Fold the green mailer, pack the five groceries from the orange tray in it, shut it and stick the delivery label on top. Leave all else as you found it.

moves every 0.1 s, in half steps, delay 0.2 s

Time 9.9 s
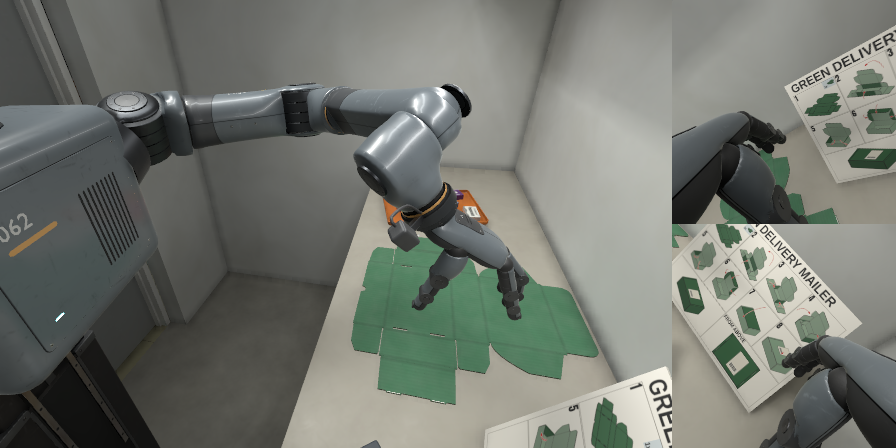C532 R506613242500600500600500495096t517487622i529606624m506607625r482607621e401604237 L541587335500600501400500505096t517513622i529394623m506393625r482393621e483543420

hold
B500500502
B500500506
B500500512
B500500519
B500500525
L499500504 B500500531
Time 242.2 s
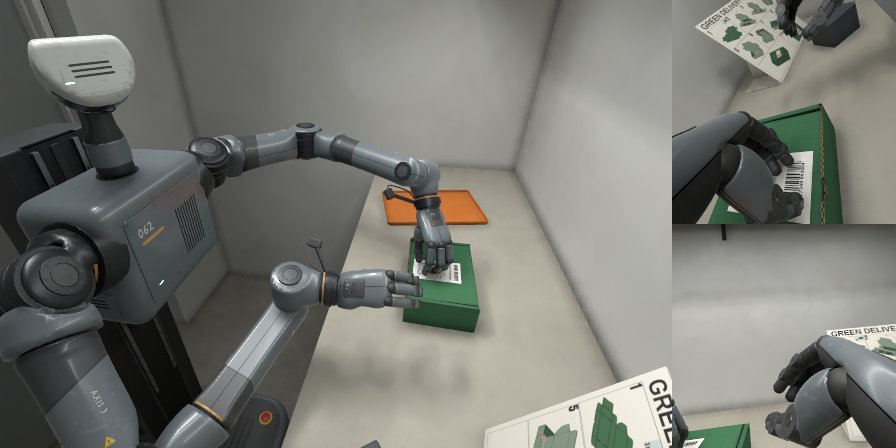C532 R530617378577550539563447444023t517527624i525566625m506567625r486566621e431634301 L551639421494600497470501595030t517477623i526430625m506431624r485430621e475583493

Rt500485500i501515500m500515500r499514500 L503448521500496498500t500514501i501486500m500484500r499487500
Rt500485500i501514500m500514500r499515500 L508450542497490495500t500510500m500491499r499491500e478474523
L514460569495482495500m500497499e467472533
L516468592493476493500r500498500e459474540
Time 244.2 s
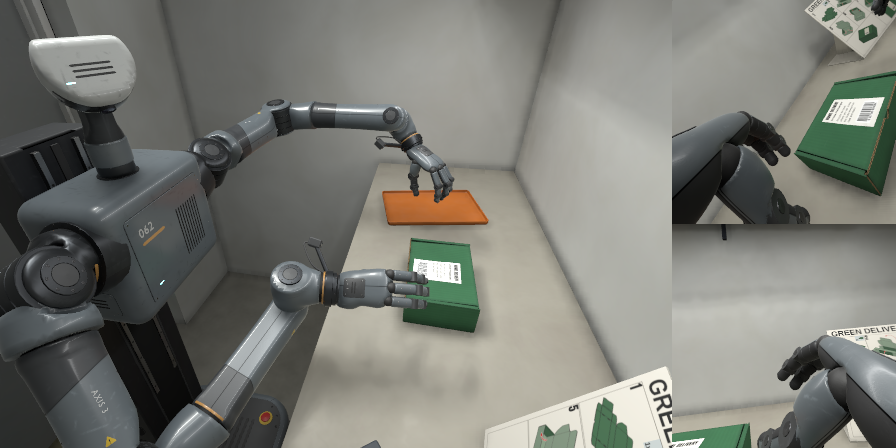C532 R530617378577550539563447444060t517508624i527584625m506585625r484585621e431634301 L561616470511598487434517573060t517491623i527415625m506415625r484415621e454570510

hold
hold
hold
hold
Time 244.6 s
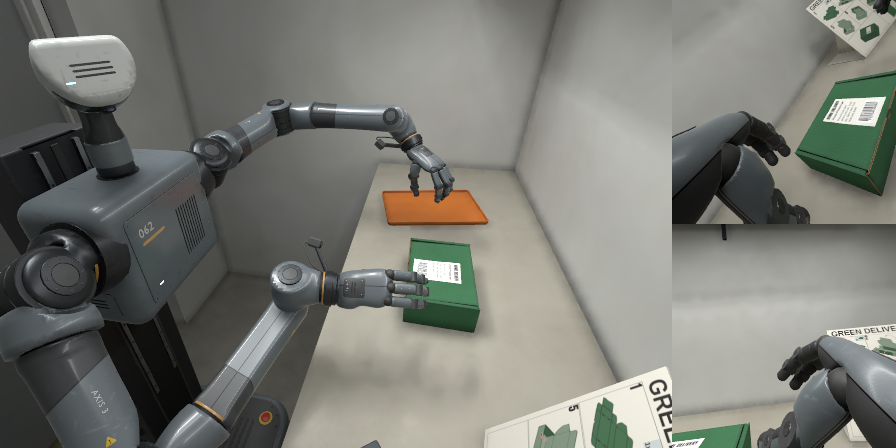C532 R530617378577550539563447444060t517508624i527584625m506585625r484585621e431634301 L561616470511598487434517573060t517491623i527415625m506415625r484415621e454570510

hold
hold
hold
hold
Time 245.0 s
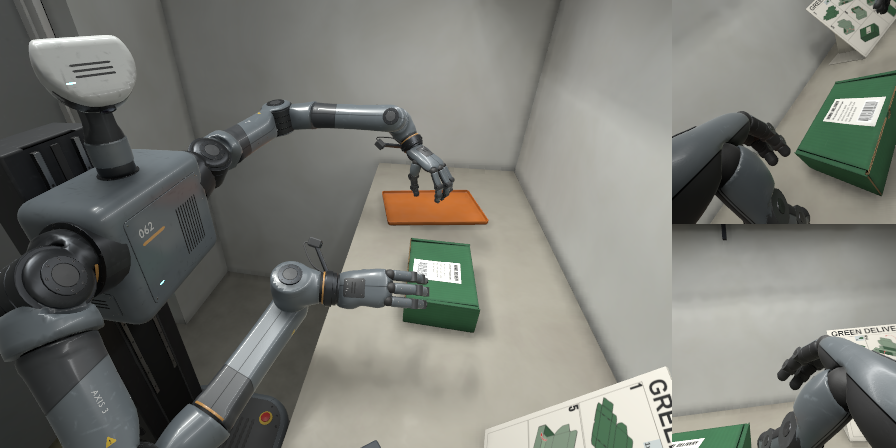C532 R530617378577550539563447444060t517508624i527584625m506585625r484585621e431634301 L561616470511598487434517573060t517491623i527415625m506415625r484415621e454570510

hold
hold
hold
hold
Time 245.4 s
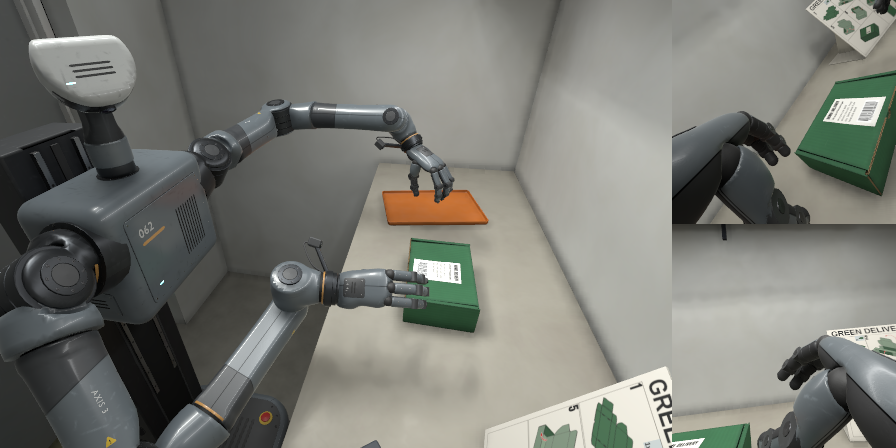C532 R530617378577550539563447444060t517508624i527584625m506585625r484585621e431634301 L561616470511598487434517573060t517491623i527415625m506415625r484415621e454570510

done
